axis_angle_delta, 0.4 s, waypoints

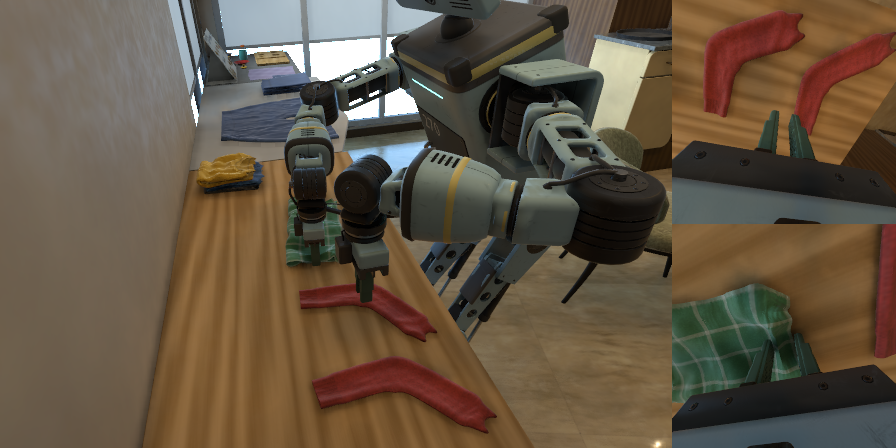R 459 85 813, -1 -4 -100, 15 99 -4, 30. L 424 386 952, 0 1 -100, 0 100 1, 16. Base. Camera 580 904 1445, -18 -82 -55, -97 23 -4

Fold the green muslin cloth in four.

right position: 0.0 -0.1 -0.4; rotation: -0.93 -0.34 -0.14 0.6; gripper: 1.6
left position: 0.0 0.0 0.0; rotation: -0.01 0.18 0.98 0.2
base: 0.0 0.0 0.0
